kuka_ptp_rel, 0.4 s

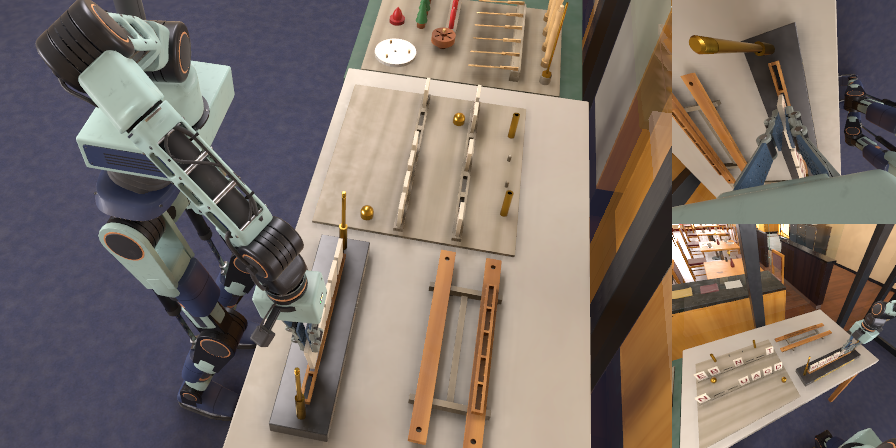R joints 82 48 44 100 -32 44 -117, 392 -363 108, 13 9 -99, -99 -2 -14, 7. Torso joints 414. Base. Camera 565 -934 1145, -14 62 -77, 98 22 0

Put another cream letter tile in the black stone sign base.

PTP_REL {A1 -0.11, A2 0.30, A3 -0.28, A4 0.17, A5 -0.26, A6 -0.47, A7 0.12}
GRIP(0.0)
